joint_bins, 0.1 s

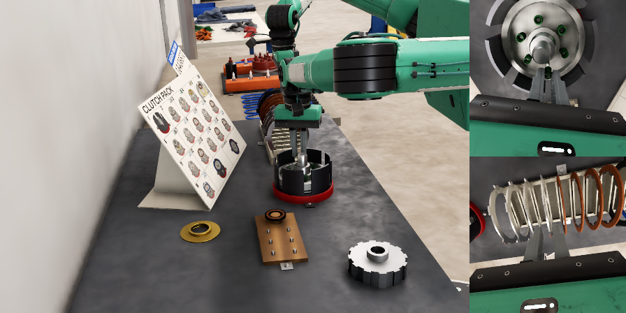R joints 121 49 -120 117 -74 76 -118, 505 -232 1046, -1 1 -100, -1 -100 -1, 16. L joints 97 22 -105 107 -87 77 -26, 507 22 951, 0 0 -100, 94 -34 -1, 11. Torso joints 643. Camera 699 1196 1450, -2 -92 -39, -100 5 -7

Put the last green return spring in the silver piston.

128 128 128 128 128 128 128 38 128 128 128 128 128 128 128 0 128
